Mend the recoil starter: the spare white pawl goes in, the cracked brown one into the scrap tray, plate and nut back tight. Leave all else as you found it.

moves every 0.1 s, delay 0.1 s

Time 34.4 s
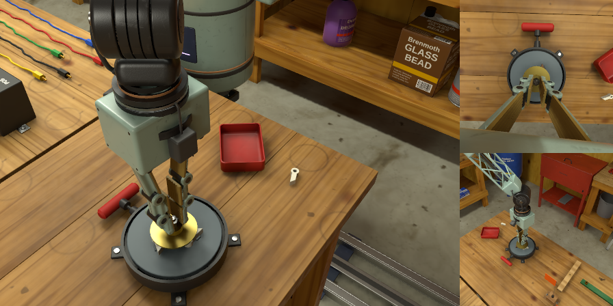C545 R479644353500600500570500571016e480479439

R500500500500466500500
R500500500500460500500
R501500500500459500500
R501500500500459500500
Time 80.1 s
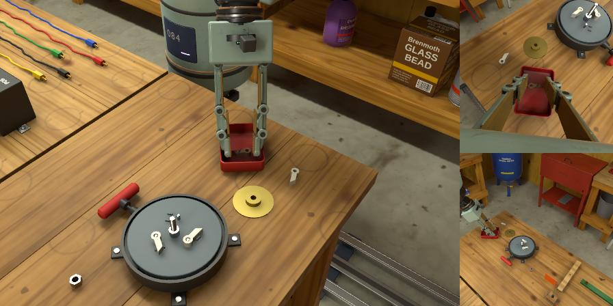C545 R508658409502588453400500496047e505466455

hold
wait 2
R500491500
R501482500500499500500
R504480498500493499500
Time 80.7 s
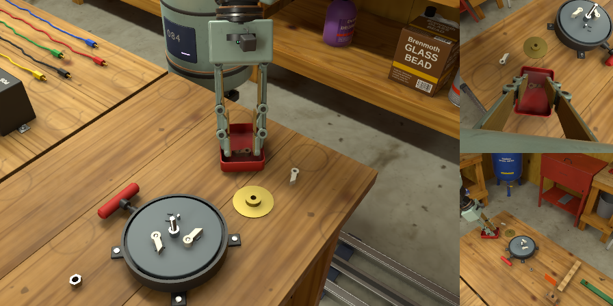C545 R508656409502588453400500496046e504462459

R509485492501490498478
R517492486508498496500
R526495482514508494500
R524498481515511496500
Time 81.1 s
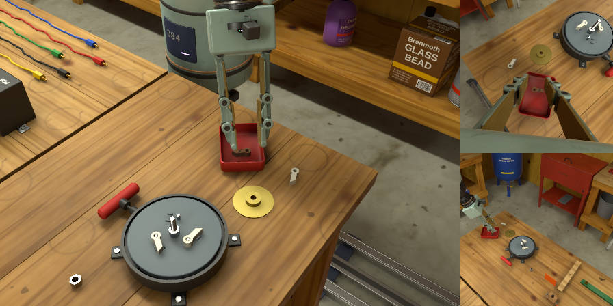C545 R512650406508590457401503489039e501458464

R514499487511509498500
R512500493508506499500
R511501494507505500500
R510501494507505501500
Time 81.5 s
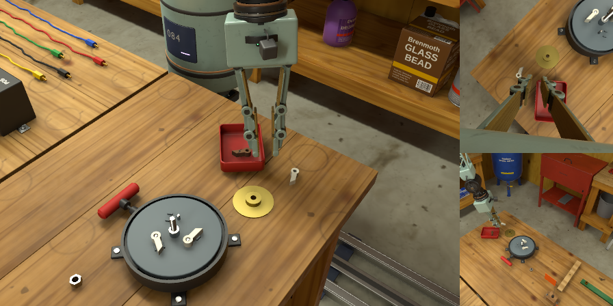C545 R520650399506597475400508505024e505459464

R509501494506505501500
R508502494506505500500
R510502493508505500500
R515502489511508501500
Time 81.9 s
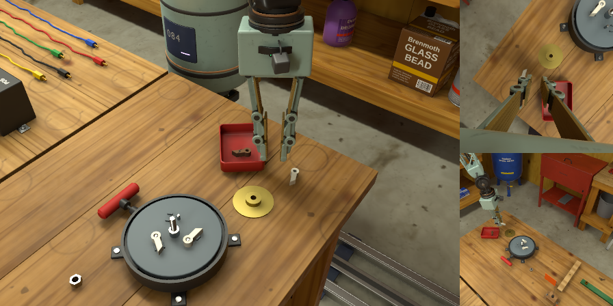C545 R524650397503599483401505512024e507461462

R520503485512510501500
R519503486509507501500
R514502490504503501500
R508500495501501500500
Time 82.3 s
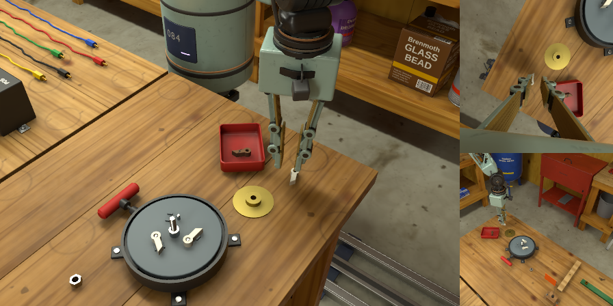C545 R532651391500600500403500525024e513469454

hold
hold
R500500500
R500501499
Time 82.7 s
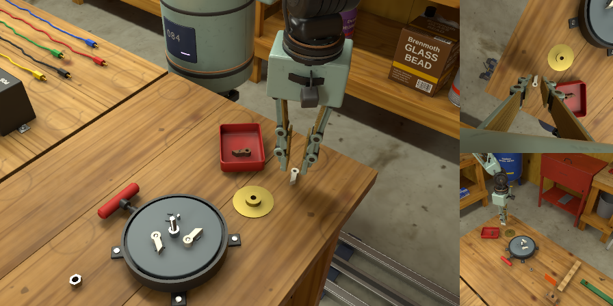C545 R533651390500600500403500525024e514469454

R500507498
R500513498
R500518498
R500518499
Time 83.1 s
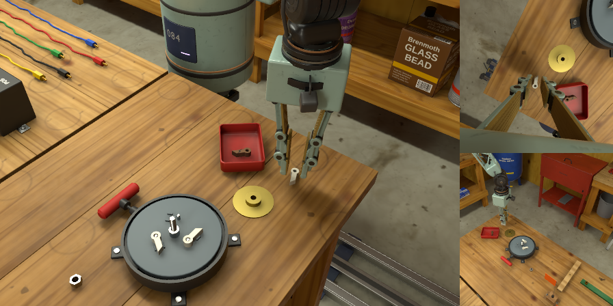C545 R533654390500600500403500525024e514471452

R500515499
R500509500
R500503500
R500501500
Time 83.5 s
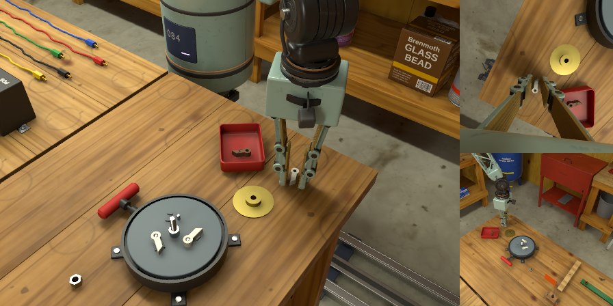C545 R533660389500600500403500525024e515475448

hold
R500500500499501500476
hold
R500500500500500500500
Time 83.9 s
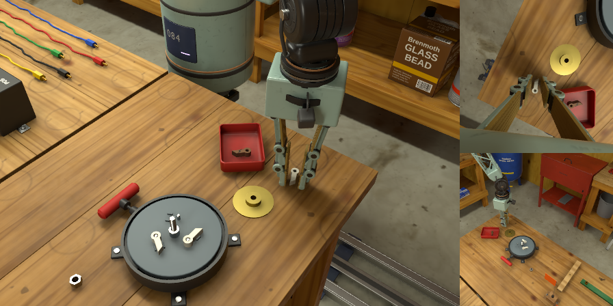C545 R533661389500600500403500526024e515475448

hold
hold
hold
hold
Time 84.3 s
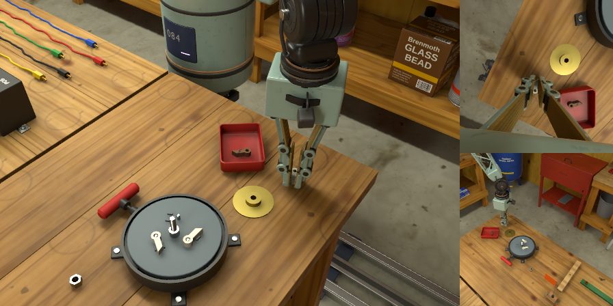C545 R533661389500600500403500526009e515475448

hold
R498494499
R494487498500502500500
R485483493500508500500
R475483488500514500500
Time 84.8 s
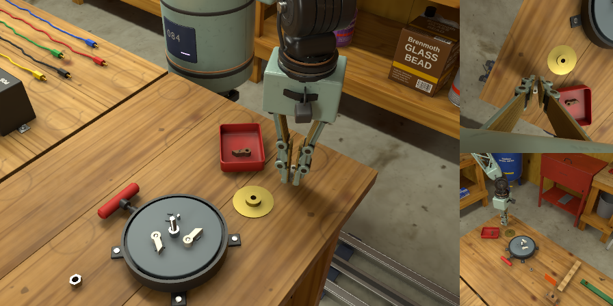C545 R531657389500600499404500529009e514473449

R466484485501522500500
R462485483501528500500
R459487481500532500500
R458488480500534501500
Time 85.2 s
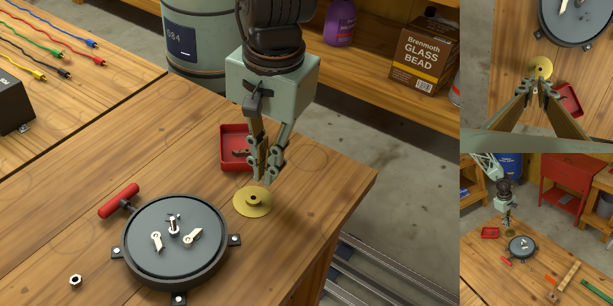C545 R516650382501600501421500561009e504470450

R458489480499534501500
R457490480500534502500
R456491480500534502500
R457493480500533501500
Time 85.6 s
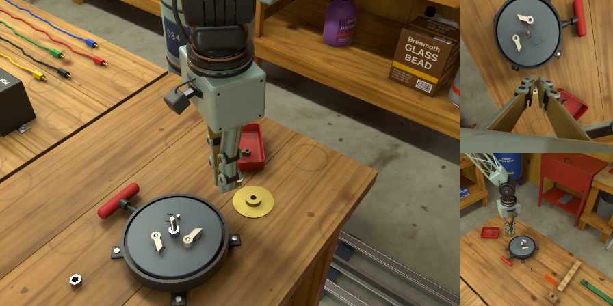C545 R498645373501600501462500592009e492470448

R459495481499531501500
R461497482499528502500
R466501485499520502500
R473504487499512502500
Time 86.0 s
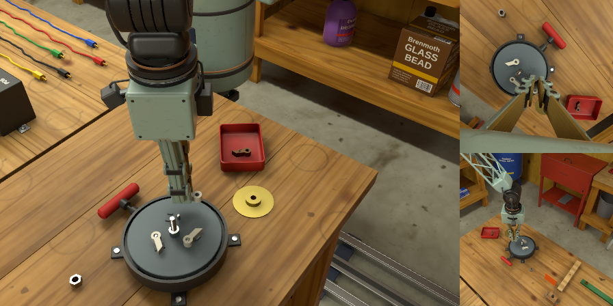C545 R478643364501600501508499600009e479473445

R484507492499506501500
R492508496499503501500
hold
R500502500
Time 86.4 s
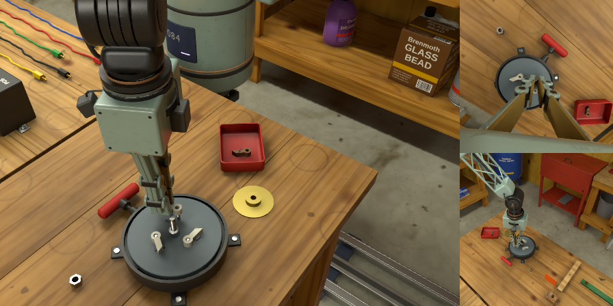C545 R474646361501600500515500599009e476475442

hold
hold
hold
R500502500
R500505500
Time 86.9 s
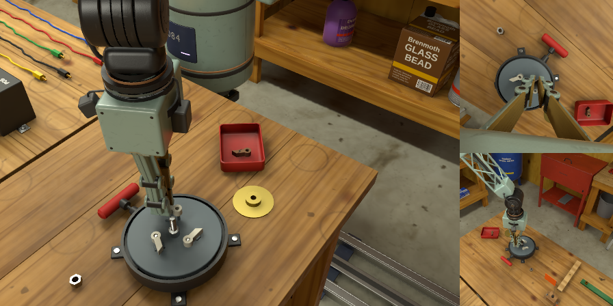C545 R474646362500600500515500599009e477476442

R500506500
R500506500
R500505500
R500505500
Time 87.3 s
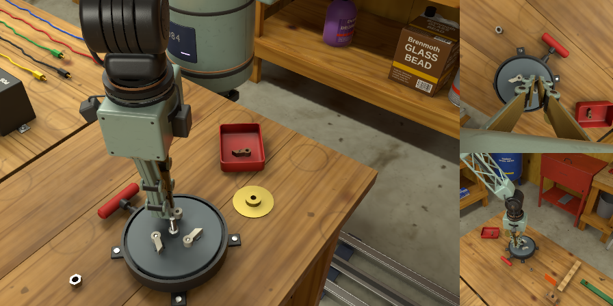C545 R474649362500600500515500599009e476477441

R500505500
R500505500
R500503500
hold
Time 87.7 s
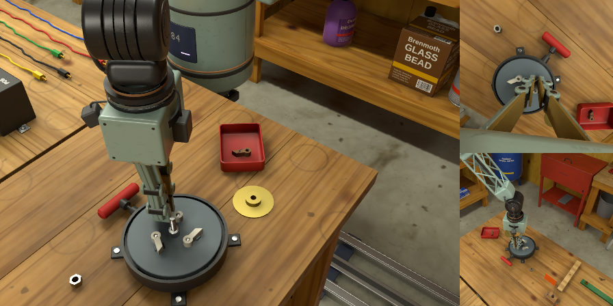C545 R474651362500600500515500599009e476478440

hold
R500501500500500500510
hold
hold
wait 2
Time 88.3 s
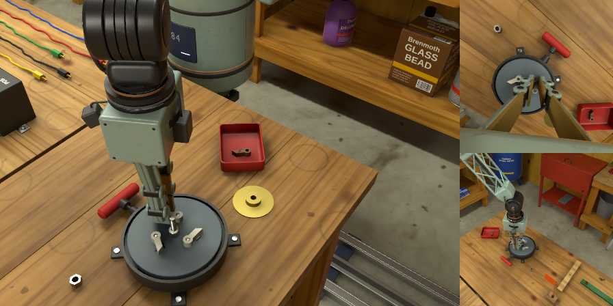C545 R474651362500600500515500599019e476478440

hold
R500494500
R500484500
R501472500500499500525
R503463501499498500500
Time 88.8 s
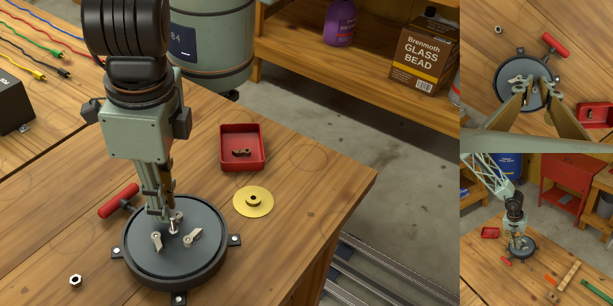C545 R474646362500600499514500599019e477474444

R508467504498493500500
R514480507495486501500
R519496509492478502500
R521503511489472503500
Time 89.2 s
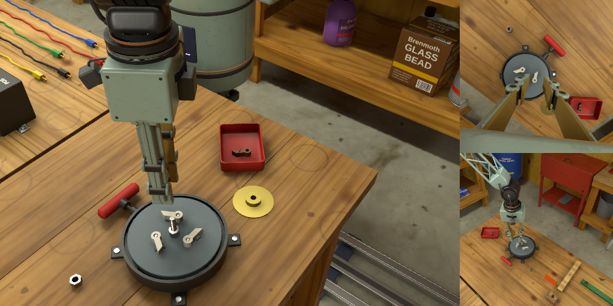C545 R477635363500600495503505600044e479467451

R521505511487469504500
R521507511487469505500
R521508511487469506500
R520509510486469507500
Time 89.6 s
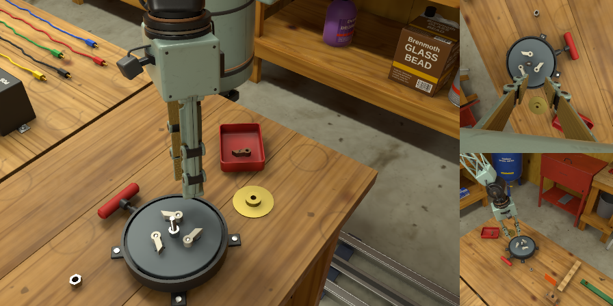C545 R487638368500597474454523586044e485460460

R519509510486471508500
R518509510488473509500
R519510509488474510500
R521511509487473512500
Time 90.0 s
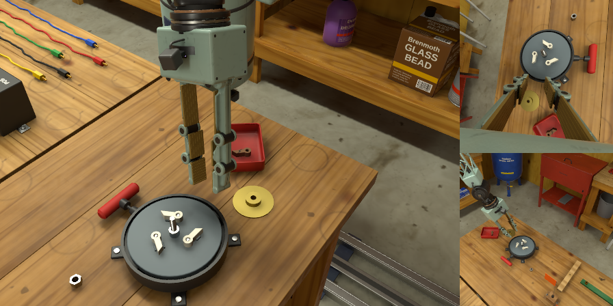C545 R495642373503590456419529552044e489459460

R521511510486472513500
R520512510485472514500
R521512510485474515500
R521512509486477514500
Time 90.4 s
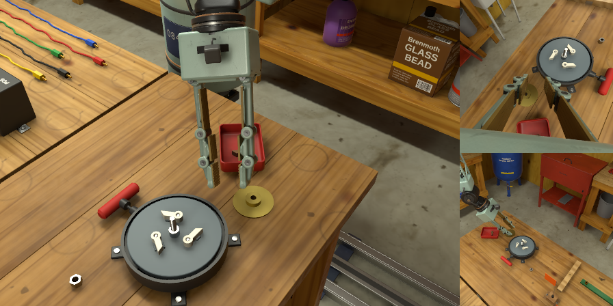C545 R504646377507579439402516509044e495466454

R519512509489482511500
R516511507493488507500
R513508505496493503500
R507505504
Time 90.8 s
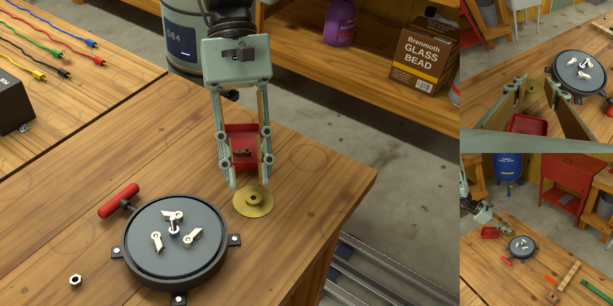C545 R512651381511571430401500484044e501474446

R502502501
hold
hold
R500509496
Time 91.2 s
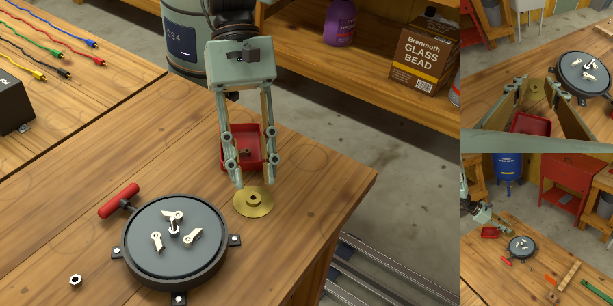C545 R513652381512571430402500483044e501474445

R501517493
R501519494
R500514499
hold
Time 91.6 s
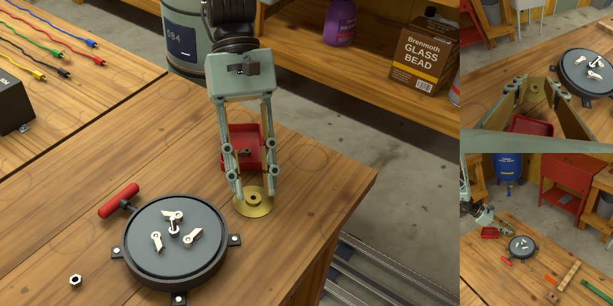C545 R513658379512571430402500483044e502481439

R500503500
hold
R500501500500500500460
R500500500500500500460
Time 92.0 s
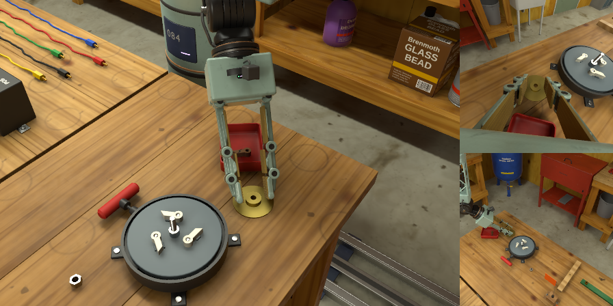C545 R513659380512570430402500483044e502482439

R500500500500500500460
R500500500500500500460
hold
hold
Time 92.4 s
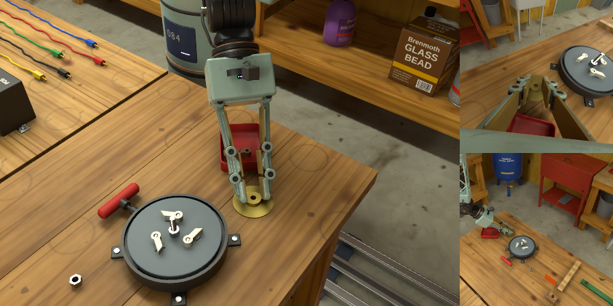C545 R513659379512570430402500483029e502482439

hold
hold
R500493500
R499484499
R494473496501501500500
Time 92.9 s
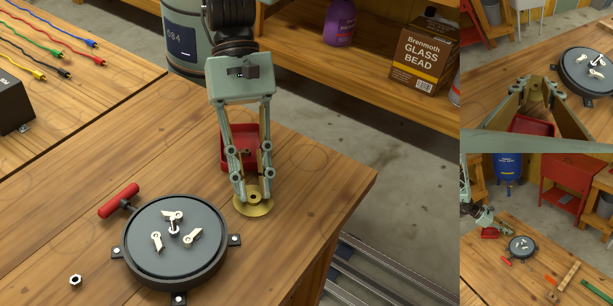C545 R513657379512570430402500483029e502481439

R487467490501502500500
R476465483500504500500
R467467476500505500500
R462473472499506500500
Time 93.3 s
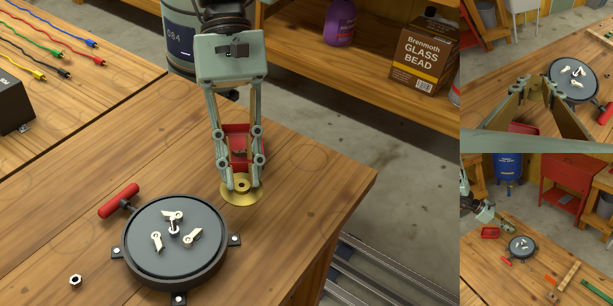C545 R503642372509571430401501488029e493466453

R460477471499507500500
R461482471499507501500
R462487473499507501500
R468495477499506501500
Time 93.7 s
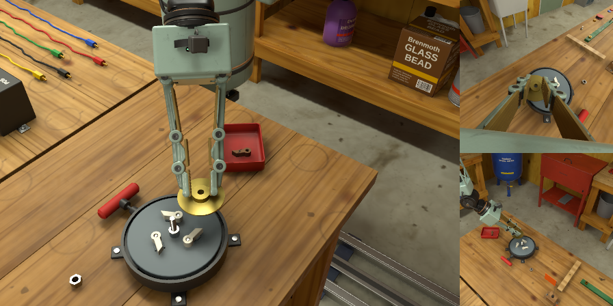C545 R486634360503572430400501496029e483462457

R475503482499504501500
R486508489498503501500
R494510496
R499507499
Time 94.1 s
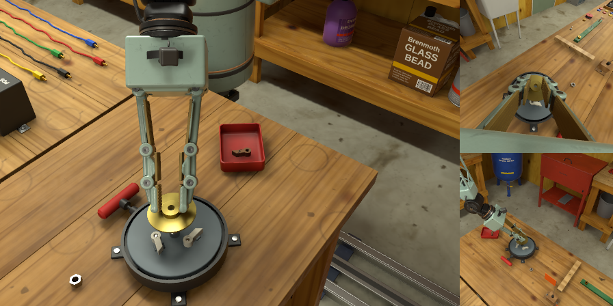C545 R479636354500571429400500500029e479465453

hold
hold
hold
R500501500
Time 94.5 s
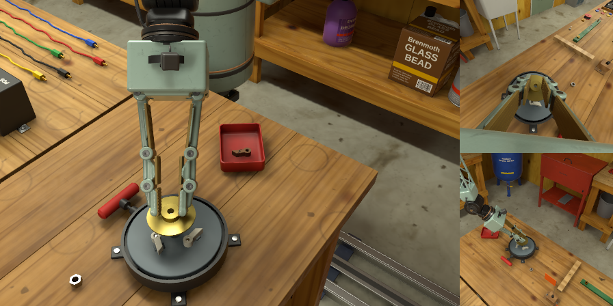C545 R479637354499570429400500501029e480466452

R500502500
R500504500
R500505500
R500505500
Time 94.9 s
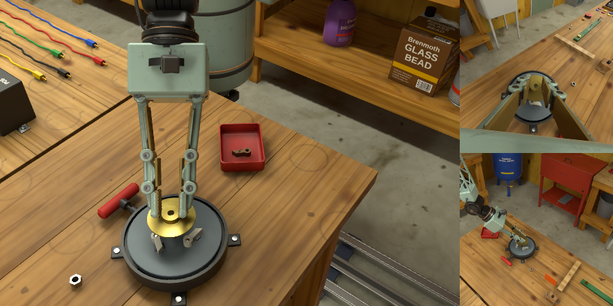C545 R479638354499570429400500501029e480466452

R500505500
R500505500
R500505500
R500505500
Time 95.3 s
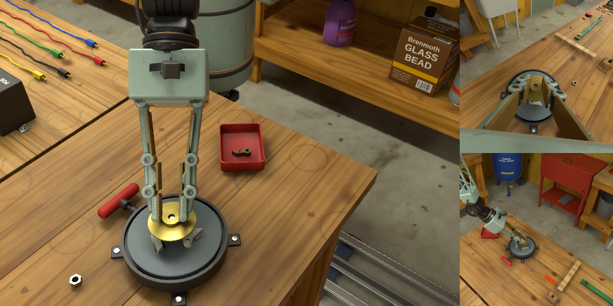C545 R479641354499570429400500501029e480468450

R500505500
R500505500
R500505500
R500505500
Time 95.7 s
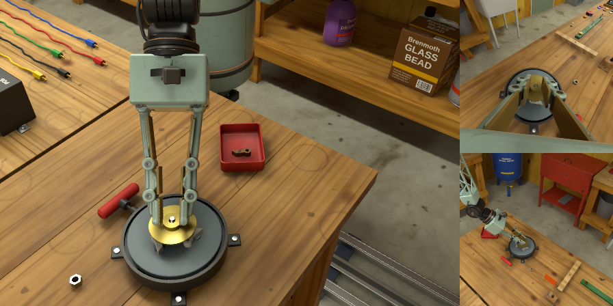C545 R479643354499570429400500501029e480470448

R500505500
R500505500
R500505500
R500505500
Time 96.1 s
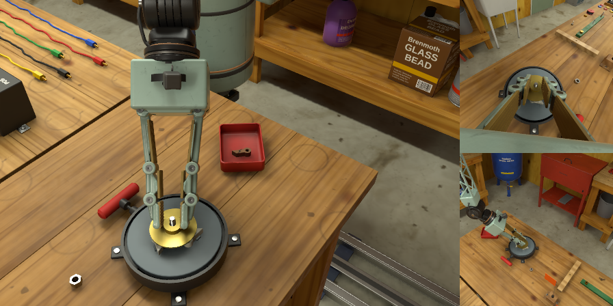C545 R479646354499570429400500501029e480472445

hold
R500502500501500500500
hold
hold
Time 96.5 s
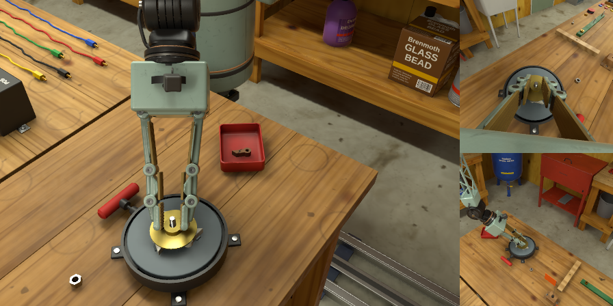C545 R479646354499571430400500501029e480472445

R500500500
hold
hold
hold
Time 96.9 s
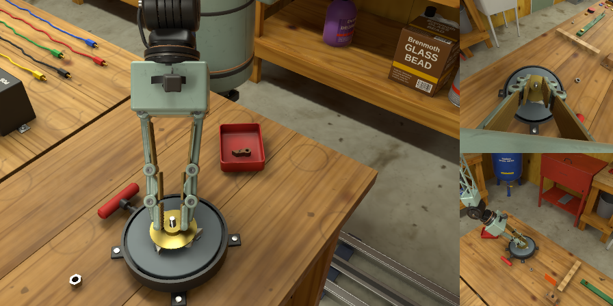C545 R479646354499571430400500501029e480472445

R500500500500500500515
hold
hold
hold
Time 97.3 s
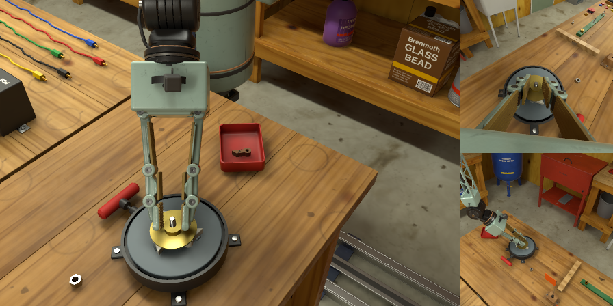C545 R479646354499571430400500501044e480472445

hold
R500493500
R500483500500500500484
R495475499501499501500
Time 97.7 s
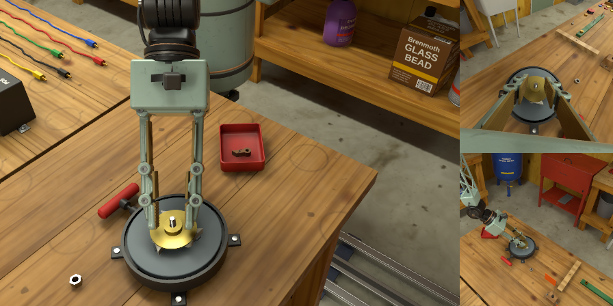C545 R479644354499571429400500501044e480471446

R489471495503498503500
R482482492507494507500
R479496490512488512500
R475508487516483515500
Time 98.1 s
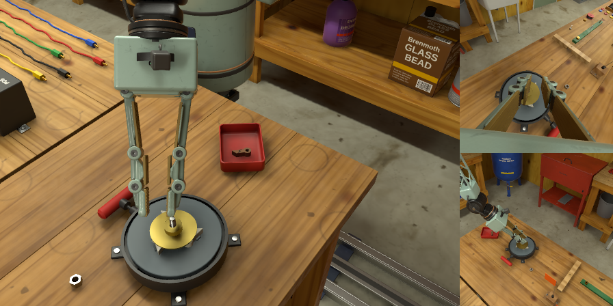C545 R473635352498576435401492493028e477464455

R474511487518480516500
R478508491514484513500
R487506495508490507500
R494503498504493503500
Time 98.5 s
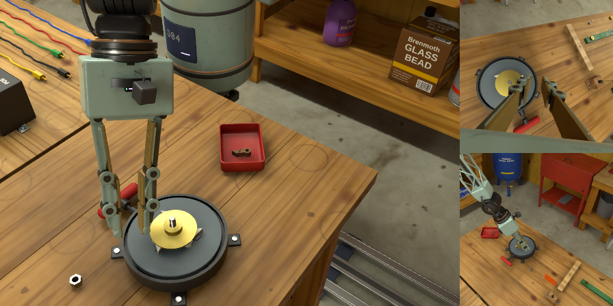C545 R464639347496588453410477464028e472466452

R492503497504494502500
R492504497504494502500
R494503497504494502500
R493504498504494503500
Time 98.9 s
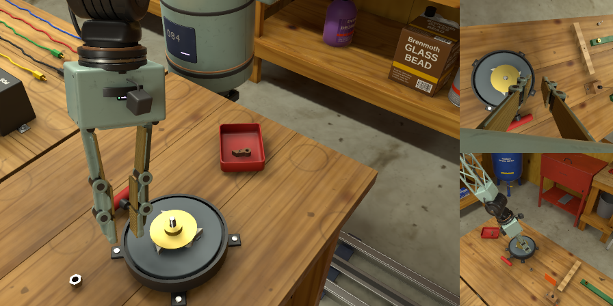C545 R461640346497591458414477455028e471468451

R492504497504494503500
R490506495507490504500
R482510491513482506500
R476514488518475506500
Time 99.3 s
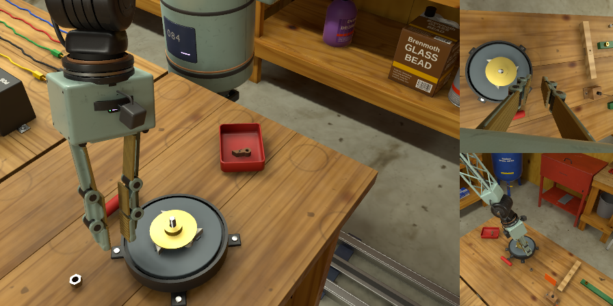C545 R457643344497594467423477441028e469471448

R474515488519473505500
R474514488517474503500
R476513489514478501500
R479513490509485500500
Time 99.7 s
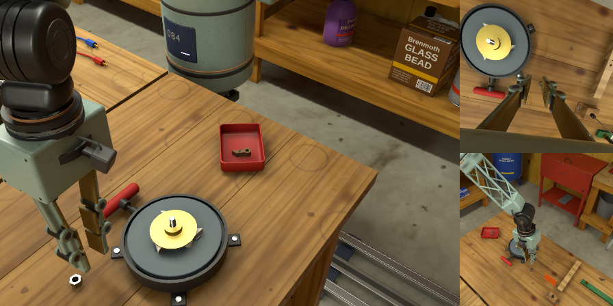C545 R446648339500600493453494412028e462485435

R483510492505493500500
R489506495501497501500
R495503498
R499501500
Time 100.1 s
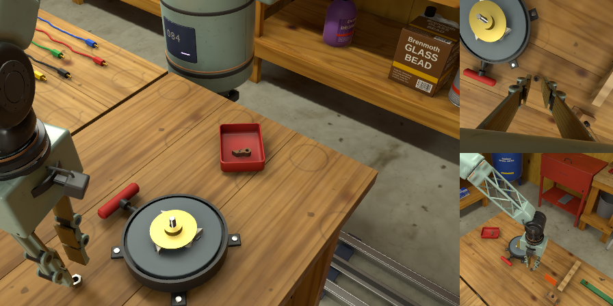C545 R440652336501600501464501407028e456496428

hold
R500500500500501500500
hold
hold
